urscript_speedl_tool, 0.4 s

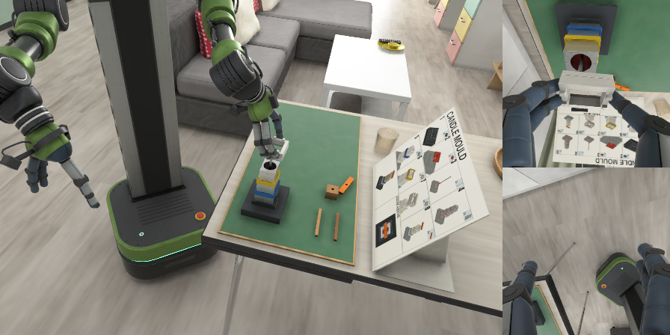R -352 539 528, 5 99 -12, -92 9 39, 126, tips 0 -75 146, 12 74 147, -12 74 147. L 92 547 731, 39 91 -16, 35 1 94, 55, tips 0 36 145, 12 -37 147, -12 -37 147. Base. Camera 1518, 4 65 76, 100 -6 0

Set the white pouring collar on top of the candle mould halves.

speedl(in_tool([0.001, 0.001, 0.000, 0.00, 0.00, 0.00]), a=5) # right
rq_move(0) # right
set_thumb([0.000, 0.000, 0.000]) # right
set_index([0.000, 0.000, 0.000]) # right
set_middle([0.000, 0.000, 0.000]) # right
speedl(in_tool([0.031, -0.009, 0.051, 0.00, 0.00, -0.05]), a=5) # left
rq_move(174) # left
set_thumb([0.000, 0.000, 0.000]) # left
set_index([0.000, 0.000, 0.000]) # left
set_middle([0.000, 0.000, 0.000]) # left
set_base([0.000, 0.000, 0.000])
